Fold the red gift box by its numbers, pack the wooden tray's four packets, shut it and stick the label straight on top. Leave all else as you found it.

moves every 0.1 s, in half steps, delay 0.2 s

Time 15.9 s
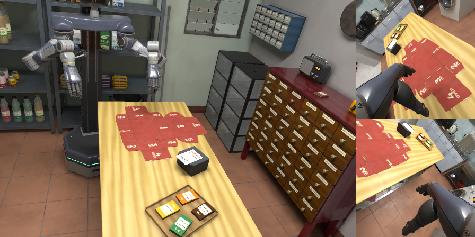C531 R386678582488598514561518423096t515488623i521606624m504606625r487607622l472604602e313661622 L483679629495598517476482595096t515512623i521394624m504394625r487393622l472396602e489664712

B497444572
B497443574
B497443574
B496445572
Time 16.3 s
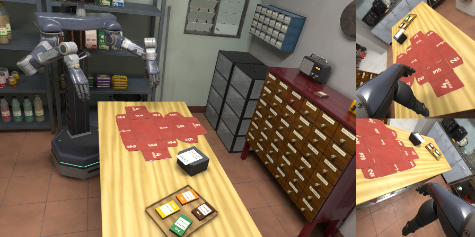C531 R396678579486598511577518438096t515488623i521606624m504606625r487607622l472604602e317661604 L480678646492598516455482588096t515512623i521394624m504394625r487393622l472396602e471664727

B496449567
B496454560
B497461551
B498469541
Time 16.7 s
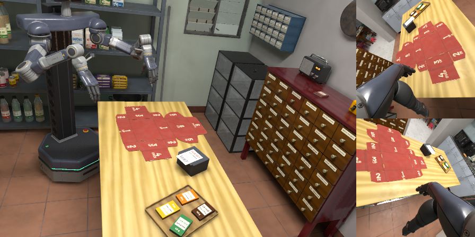C531 R408678578484598508588518456096t515488623i521606624m504606625r487607622l472604602e325661586 L475678662489598514437482576096t515512623i521394624m504394625r487393622l472396602e448664739

B498478529
B498488516
B500496505
B501495503
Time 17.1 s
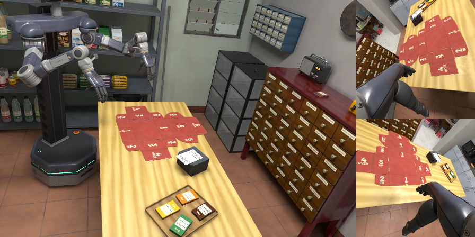C531 R415678579483598506593518468096t515488623i521606624m504606625r487607622l472604602e332661576 L470678671487598512428482567096t515512623i521394624m504394625r487393622l472396602e434664744

B502489508
B503481513
B504474517
B505467522
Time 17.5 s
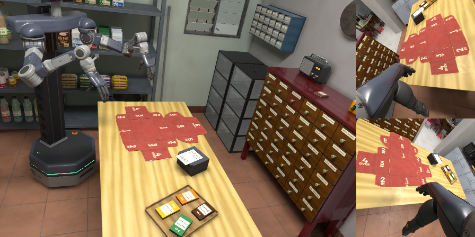C531 R417678579483598505594518470096t515488623i521606624m504606625r487607622l472604602e333661573 L470678673486598511427482565096t515512623i521394624m504394625r487393622l472396602e432664744

B506461527
B507456530
B508452533
B510447537
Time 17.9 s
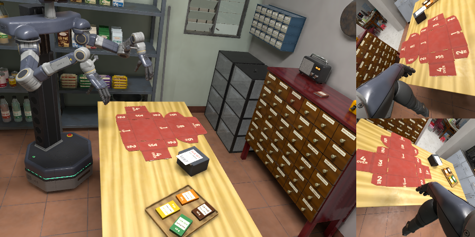C531 R419678572483598504596518476096t515488623i521606624m504606625r487607622l472604602e336661561 L466678669486598511422482561096t515512623i521394624m504394625r487393622l472396602e424664738

B511442540
B511439542
B511436544
B512434546
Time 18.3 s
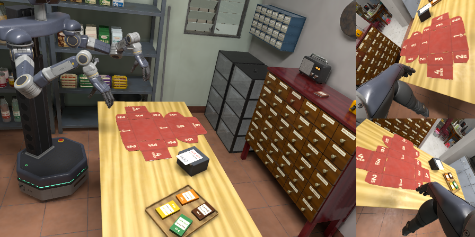C531 R425678562482598502598518487096t515488623i521606624m504606625r487607622l472604602e344661542 L461678664485598509416482551096t515512623i521394624m504394625r487393622l472396602e411664727

B513432547
B513430548
B513429549
B513430549
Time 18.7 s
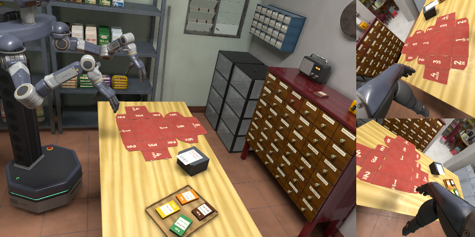C531 R434678550482598500598518501096t515488623i521606624m504606625r487607622l472604602e356661519 L455678656484598507410482539096t515512623i521394624m504394625r487393622l472396602e397664712

L498498500 B513431548
B513432547
B513434546
B512437544
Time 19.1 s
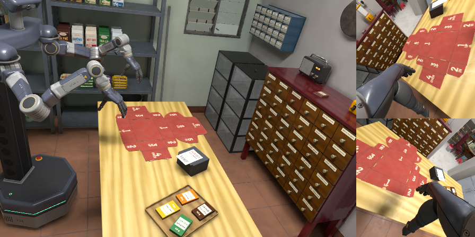C531 R445678539483598497597518516096t515488623i521606624m504606625r487607622l472604602e373661497 L451678647483598505405482525096t515512623i521394624m504394625r487393622l472396602e384664694

B511440541
B510444539
B509448536
B508453533
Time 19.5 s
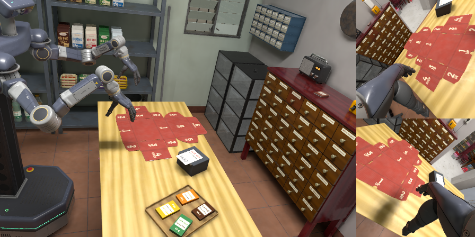C531 R457678531483598495594518529096t515488623i521606624m504606625r487607622l472604602e391661479 L448678638482598502402482512096t515512623i521394624m504394625r487393622l472396602e375664676

B507458529
B506464525
B505470521
B504476516
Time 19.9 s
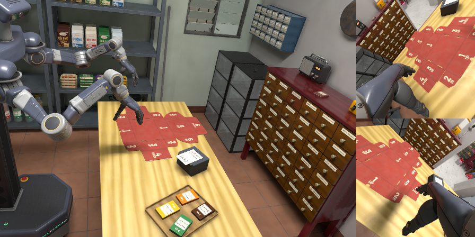C531 R466678526484598493591518538096t515488623i521606624m504606625r487607622l472604602e406661468 L446678631482598500402482502096t515512623i521394624m504394625r487393622l472396602e370664662

B502482512
B501489507
hold
hold
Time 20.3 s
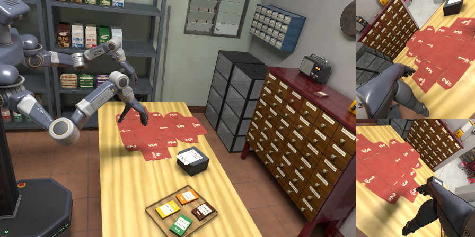C531 R472678523484598492589518543096t515488623i521606624m504606625r487607622l472604602e414661462 L446678628482598500402482497096t515512623i521394624m504394625r487393622l472396602e368664654

hold
hold
hold
hold
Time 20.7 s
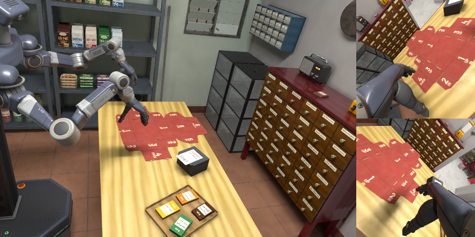C531 R472678524484598492588518543096t515488623i521606624m504606625r487607622l472604602e415661462 L446678628482598499402482496096t515512623i521394624m504394625r487393622l472396602e368664653

R498504498 L498504498
R498516500e502518502 L498518500e502518498
R498532500e502534502 L498534500e502534500
R498542500e502544504 L498542500e502544500
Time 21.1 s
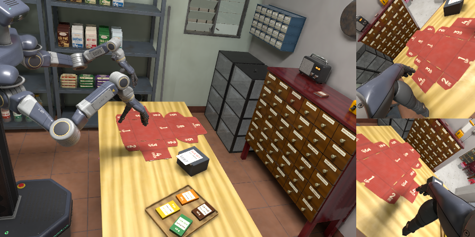C531 R472679523484598492588518543096t515488623i521606624m504606625r487607622l472604602e415661462 L446678628482598499402482496096t515512623i521394624m504394625r487393622l472396602e368664653

R498540500e502542504 L498538500e502542498
R498530500e502532502 L496528500e502532498
R496512500 L496512498
hold
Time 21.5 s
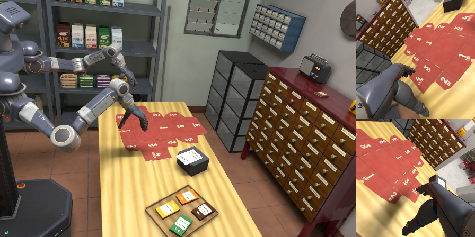C531 R472687523484598492588518543096t515488623i521606624m504606625r487607622l472604602e415670462 L446687628482598499402482496096t515512623i521394624m504394625r487393622l472396602e368673653

L498498500
hold
hold
hold
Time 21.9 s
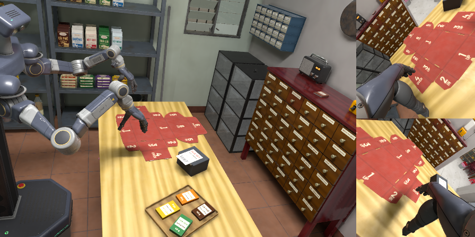C531 R472689524484598492588518543096t515488623i521606624m504606625r487607622l472604602e415672462 L446689628482598499402482496096t515512623i521394624m504394625r487393622l472396602e368675653

Lt514491502i501494498m500497500
Lt545464498i502482491m500486497r499494498l499499499
Lt559434481i504473484m500477494r498484493l497496498
Lt542414461i505470477m500466485r496469483l493489492
Lt502418453i503480483m500471484r497475485l489481483
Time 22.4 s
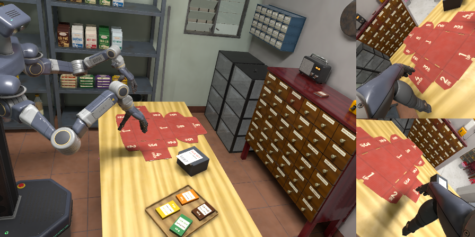C531 R472689524484598492588518543096t515488623i521606624m504606625r487607622l472604602e415672462 L446689628482598499402482496096t533502625i522389622m504389625r487392621l472396602e368675653

Lt480446468m500478484r497480484l492487488
Li501495494m500489490r498491490l495493493
Lt490492496r499494493l498497496
Lt494497499i501497496
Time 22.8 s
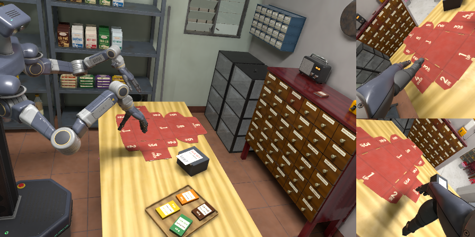C531 R472689524484598492588518543096t515488623i521606624m504606625r487607622l472604602e415672462 L446689628482598499402482496034t568405579i526361603m504352607r483361604l462381590e368675653

Rt515509502i501506498m500502500 Lr500499499l499498497
Rt545536498i502518491m500514497r499507498l499501499
Rt559566481i504527484m500523494r498516493l497504498 Lt500500499
Rt541586461i505530477m500535485r496531482l493511492
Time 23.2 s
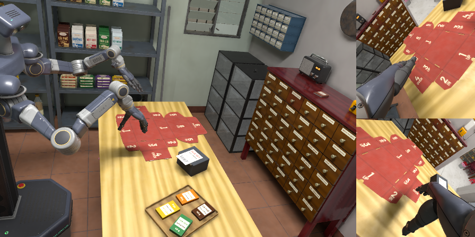C531 R472689524484598492588518543096t518489624i521607624m504607625r487607622l472604602e415672462 L446689628482598499402482496027t556396575i527361602m504347602r482355597l460378587e368675653

Rt502582453i503520483m500529483r496525485l490519483
Rt481555467m501519487r497520484l492513488
Rt480527483i501505494m501511490l495507493
Rt490508496r499505494l497503496
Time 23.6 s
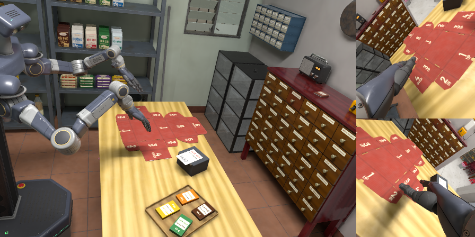C531 R472689524484598492588518543048t578577590i526637605m504642612r484635607l465614595e415672462 L446689628482598499402482496027t555396574i527361602m504347602r482355597l460377585e368675653

R502502500t494503500i501503496r500502497 L500502500
R523528506500498500500l499502497 L514528503500498500500
R549558514500494500500 L529560508500494500500
R564574519500492500500 L537576511500492500500
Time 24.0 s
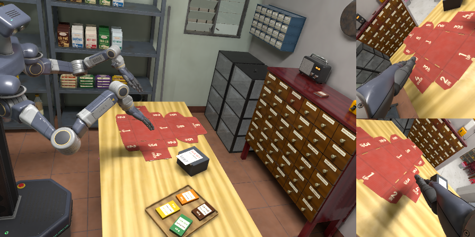C531 R472689523484598492588518543028t558603574i526639602m505653602r482644598l460621587e415672462 L446689628482598499402482496028t555396574i527360602m504347602r482355597l460377585e368675653

R566576521500492498500 L539576513500492498500
R564576519500494498500 L539574513500494498500
R562574517500494498500 L537574511500494498500e511518483
R564574519502492498500 L537574511502492498500
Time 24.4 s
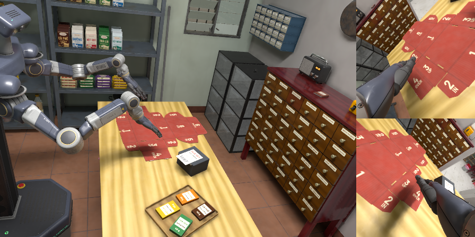C531 R485704527484598491586518548027t556604574i527639602m505653602r482645597l460622586e417676469 L454704630482598498402482491028t556396574i527360602m504347602r482355597l460377585e369681650

R562572519502492498500 L535570511502492498500
R539546511 L523544506
R512514503 L506514502
hold
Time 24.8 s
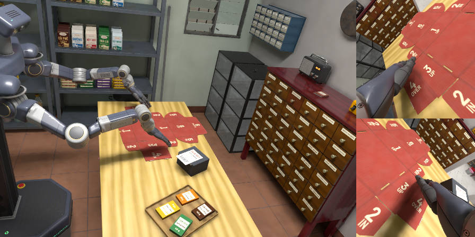C531 R499720532484598491583518552027t556604574i527639602m505653602r483645597l460622585e420677482 L462721633483598497403482486028t556396574i527360602m504347602r482355597l460377585e371686646

hold
hold
hold
R498500502
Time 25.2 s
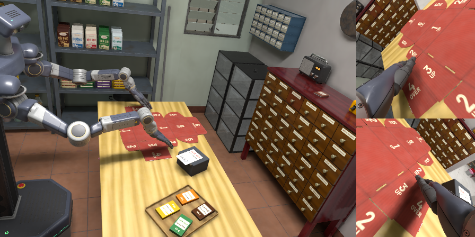C531 R501722532485598491583517553027t556604574i527639602m505653602r483645597l460622585e420677483 L463722633483599498402483486028t556396574i527360602m504347602r482355597l460377585e372686645

R498498502 L498498500
L498498500i500497496
hold
hold
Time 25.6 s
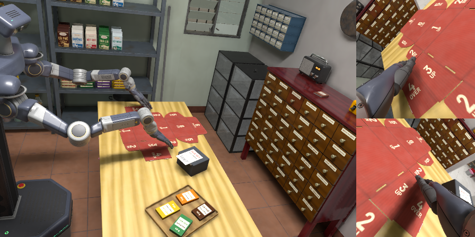C531 R501723532485598491583517553027t556604574i527639602m505653602r483645597l460622585e420677484 L464723633483599498402483486028t556396574i527360602m504347602r482355597l460377585e372686645

R498510500 L498510500
R498520500 L498522500
R496526500 L498528498
R496526498 L498526498
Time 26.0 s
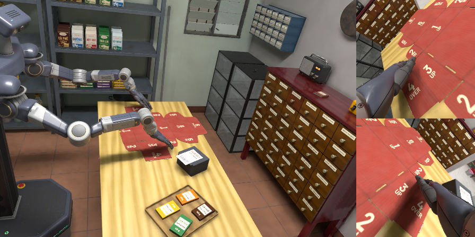C531 R501724532485598491583517553027t556604574i527639602m505653602r483645597l460622585e420678484 L464724633483599498403483486028t556396574i526360602m504347602r482355597l460377585e371687645

R498526498e500502506 L498526500
R498526498 L498524500m501500500
R498524498i500503496 L498524500i500497497
Ri500503496m499499501 L500520500498500506500i501497497
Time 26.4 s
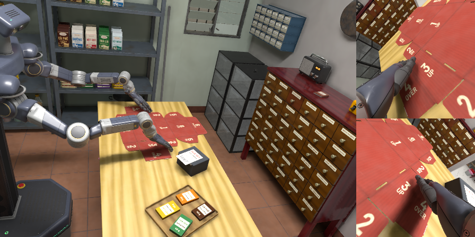C531 R501728532487599492583515553028t556604574i527641601m505654601r483645597l460622585e420679484 L464729633485599498402485486029t556396574i526359600m504346601r482355597l460377585e370689644

R500518500i500503496m499498502 Li501498497m501502503
Ri500503496 Li501498497m501503504
Ri500503495m499497503 Li501498497
R494514498 L496510498i501500499m501503504
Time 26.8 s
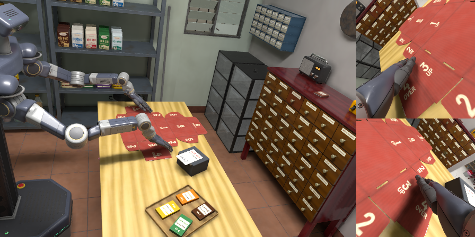C531 R501729532489599493584513553030t556604574i526642599m504655600r483645597l460622585e419681483 L464730633487599498402487486032t556396574i526356596m504343598r482355597l460377585e370691644

R472506496495502508500i501503495 L483502487499504508500i501501500m501504504
R445498492495506508500i501502495 L466496475499506508500i500502502m501504505
R429496483495506508500i502502495m501497504 L447494466499508508500i500501501m502506507e479510512
R422496474496506506500i502503494 L435496465498508506500i500501502m502507508e471514514
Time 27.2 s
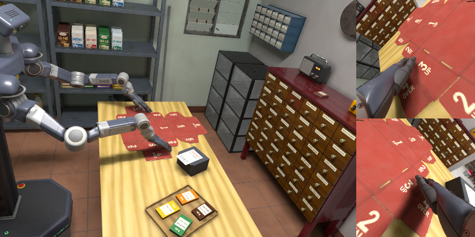C531 R498729532488599493584514552032t555604574i526645596m503656598r482645597l460622585e418682481 L462730632486599498402486487032t556396574i527355594m503343597r482355597l460377585e369692644

R421498468496506504500i502503494m502496505 L435498465498508506500m503508509
R423502468498504504500i501502496m502495506 L437502467m503508508
R427502468498504504500i500501499m502495507e464524453 L437504469500506504500
R429502467498504504500e463522457 L437504469m503507507
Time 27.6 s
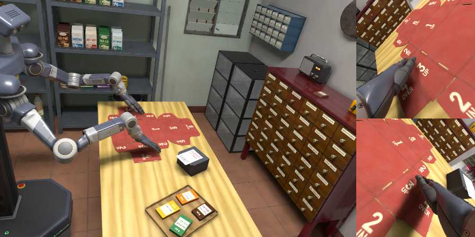C531 R482728527487599492587515548031t555604574i528646595m503655600r482645597l460622585e411690468 L450729625485599499402485492030t556396574i527356596m503346601r482355597l460377585e361696647

R429502467m502494507e459524461 L437504469498504506500m503507508
R427504468498502504500m502494507e457524465 L435504469498504506500m503506507
R425504468m502494507e455524467 L434506471m503507508
R425504468m501496505e454524470 L436506471
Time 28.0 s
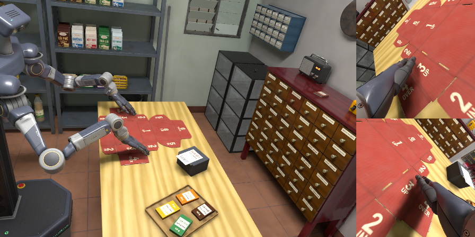C531 R469728521487599492588515546032t555604574i527646594m504655601r482645597l460622585e402696458 L439729619485599499401485494030t556396574i527357597m504347601r482355597l460377585e353701648

R427504470i500499501m501495505e452522474 L436504471
R427504470m501494506e448522476 L434504473
R425504470e446522478 L434504473
R430504471i499498502m501494506e448520482 L438506475
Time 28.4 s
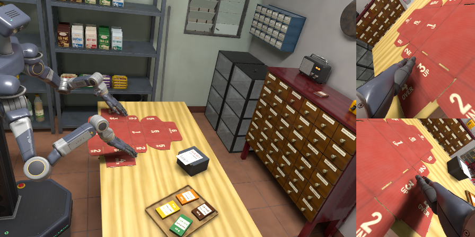C531 R452728513487599492588515545031t555604574i527646595m505655601r482645597l460622585e390702450 L424729613485599499401485494030t556396574i527357597m505347602r482355597l460377585e345707647

R456502481m500493507 L461504483m501507507
R483502493 L483504493
hold
R498504500m500493507
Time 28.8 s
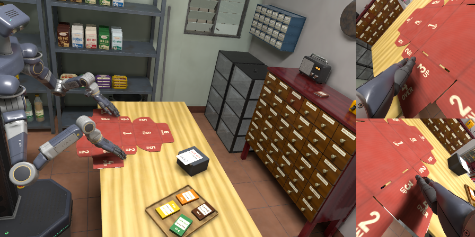C531 R441728508487599492588515545029t555604574i527643597m505653602r482645597l460622585e379706447 L414728608485599499401485494029t556396574i527357597m505347603r482355597l460377585e339711646

R496500500 L496502500m500506507
R496480500500496504500 L501488510498502504500
R490460501500492504500m500493507 L510476519498506502500m500506506
R472466506500480502500m500499501 L518482531498512496500m499506505
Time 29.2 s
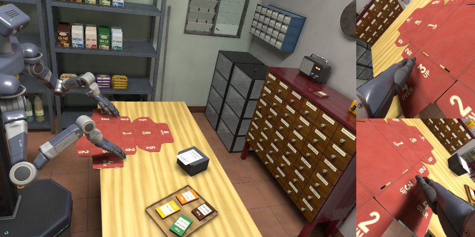C531 R441728508486599492588516545028t555604574i526643597m504651604r482645597l460622585e379706447 L415728609485599499401485495029t556396574i527357597m505348603r482355597l460377585e339711646

R451484512500470500500m500505496 L527496534497518490500m499497496
R441496513502466498500m500506495 L529508534497522486500m499494493
R443500514504466498500m500505495e471508490 L529514532497524484500m499493493e474502504
R447502516504466500500 L531516532497522484500
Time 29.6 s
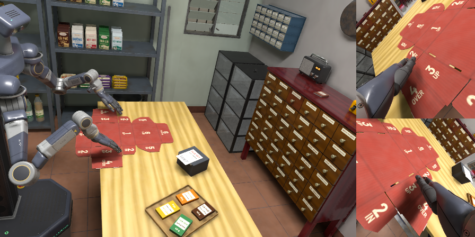C531 R434722510487599491579516560028t555604574i526643597m505650606r482645597l460623585e379704445 L420726615489599499401489506027t556396574i527357597m505352607r482355597l460377585e338709648

R447502516502466500500 L533516534497522486500
R449500518502466498500 L535516531495522486500
R451500520504466498500 L535516531495522484500
R452500522504466500500 L534516529497522484500
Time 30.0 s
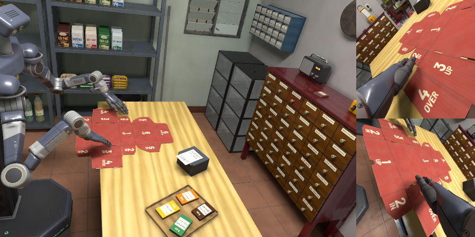C531 R422723513491599490561513578029t555604574i526643597m505653602r483645597l460623585e373706443 L428730622499600497403500524030t556396574i527357597m504347602r482355597l460377585e334709648

R452502522502466500500 L537516531497522484500
R454502524502466498500 L538516529497524484500
R456502525504466498500 L540516529497524484500
R462510525504470500500 L540516529497522484500
